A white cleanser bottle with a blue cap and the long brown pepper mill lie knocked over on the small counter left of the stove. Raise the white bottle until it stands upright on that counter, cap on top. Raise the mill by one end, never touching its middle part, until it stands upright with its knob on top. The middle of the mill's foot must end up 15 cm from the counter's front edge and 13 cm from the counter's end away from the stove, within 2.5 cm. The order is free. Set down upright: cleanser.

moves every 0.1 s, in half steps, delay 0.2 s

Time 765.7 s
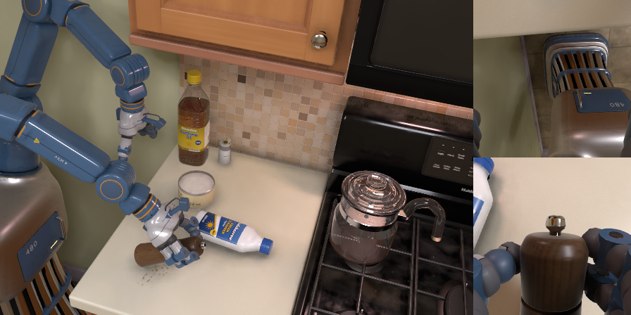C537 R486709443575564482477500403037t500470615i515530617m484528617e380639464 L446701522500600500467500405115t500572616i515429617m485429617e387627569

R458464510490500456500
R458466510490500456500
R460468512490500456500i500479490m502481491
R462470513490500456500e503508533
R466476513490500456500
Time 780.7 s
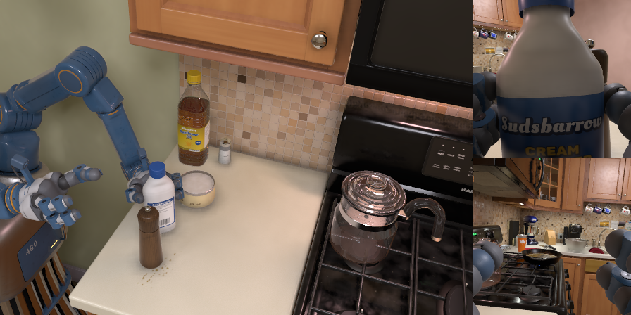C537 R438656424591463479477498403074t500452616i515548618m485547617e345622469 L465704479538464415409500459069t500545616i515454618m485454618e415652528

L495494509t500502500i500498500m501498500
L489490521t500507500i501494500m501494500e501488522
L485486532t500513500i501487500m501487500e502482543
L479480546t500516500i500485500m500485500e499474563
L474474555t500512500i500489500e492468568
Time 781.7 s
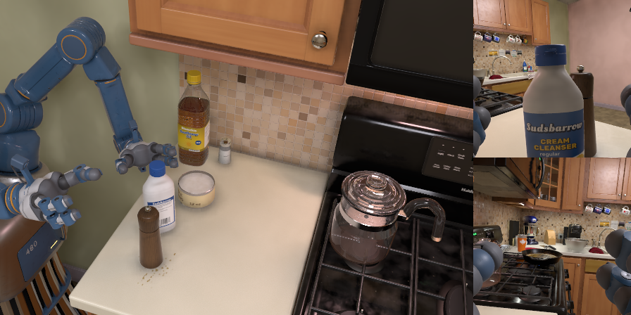C537 R438656424591463480477498403074t500452616i515548618m485547617e345622469 L457694498538464415409500459103t500564616i516438618m485438617e411642549

L496488514
hold
hold
hold
hold
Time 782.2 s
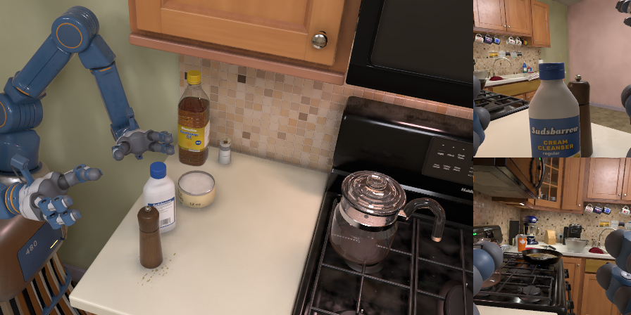C537 R438656424591463479477498403074t500452616i515548618m485547617e345622469 L455690502538464415409500459104t500564616i516438618m485438617e407637555

hold
hold
hold
hold
hold
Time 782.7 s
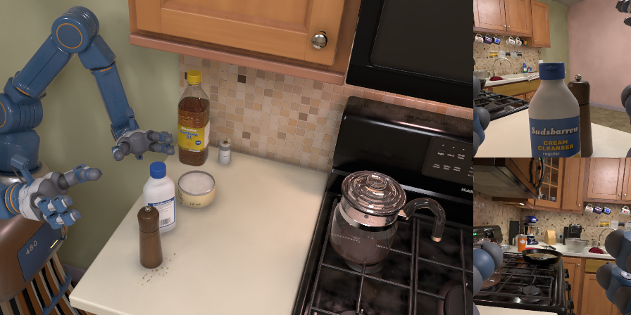C537 R438656424591463479477498403074t500452616i515548618m485547617e345622469 L455690502538464415409500459104t500564616i516438618m485438617e407637555

hold
hold
hold
hold
hold
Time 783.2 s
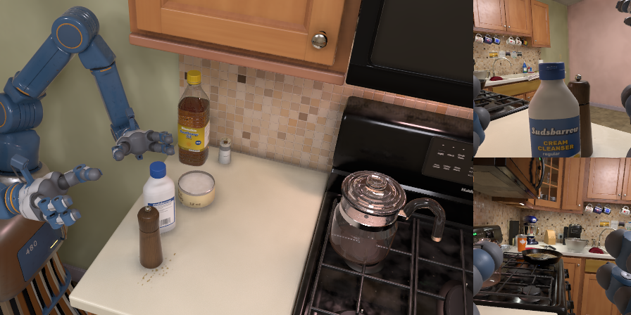C537 R438656424591463479477498403074t500452616i515548618m485547617e345622469 L455690502538464415409500459104t500564616i516438618m485438617e407637555

hold
hold
hold
hold
hold
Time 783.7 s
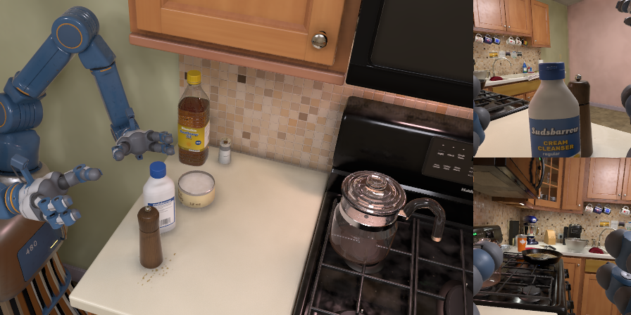C537 R438656424591463479477498403074t500452616i515548618m485547617e345622469 L455690502538464415409500459104t500564616i516438618m485438617e407637555

hold
hold
hold
hold
hold
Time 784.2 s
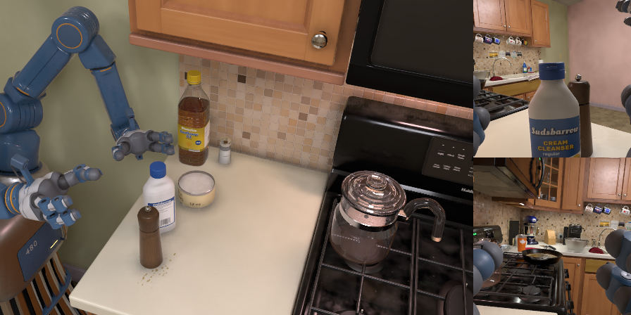C537 R438656424591463479477498403074t500452616i515548618m485547617e345622469 L455690502538464415409500459104t500564616i516438618m485438617e407637555

done
